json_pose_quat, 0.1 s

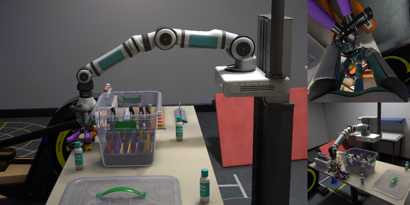R 788 51 57, 1 0 -100, 7 -100 0, 15, tips 0 -27 147, 6 -4 146, 7 8 149, -4 7 151, -7 -4 149. Base. Camera 452 2100 718, 1 -97 -26, -100 0 -3
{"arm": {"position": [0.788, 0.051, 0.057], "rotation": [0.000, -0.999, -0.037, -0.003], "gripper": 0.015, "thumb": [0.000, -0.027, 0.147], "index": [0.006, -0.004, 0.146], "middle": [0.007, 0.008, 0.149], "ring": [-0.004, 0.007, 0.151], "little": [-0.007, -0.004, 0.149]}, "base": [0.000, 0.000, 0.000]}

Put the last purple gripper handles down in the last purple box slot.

{"arm": {"position": [0.788, 0.057, 0.085], "rotation": [0.000, -0.999, -0.038, -0.003], "gripper": 0.000, "thumb": [0.000, -0.024, 0.145], "index": [0.002, -0.001, 0.143], "middle": [0.000, 0.001, 0.144], "ring": [0.001, -0.001, 0.145], "little": [0.000, 0.000, 0.145]}}
